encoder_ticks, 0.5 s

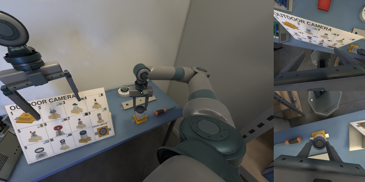R joints 72 74 -63 138 94 -100 -76, 396 -366 107, 0 0 -100, 67 75 0, 59. L joints 112 14 -86 97 -67 96 -95, 522 -19 289, 0 0 -100, 0 -100 0, 128. Torso joints 680. Base. Camera 117 -63 560, 57 -56 -60, -70 -72 0
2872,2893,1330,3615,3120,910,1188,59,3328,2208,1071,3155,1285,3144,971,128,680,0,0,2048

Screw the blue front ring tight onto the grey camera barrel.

2902,2897,1302,3615,3125,916,2009,53,3331,2207,1073,3151,1288,3147,969,128,677,0,0,2048
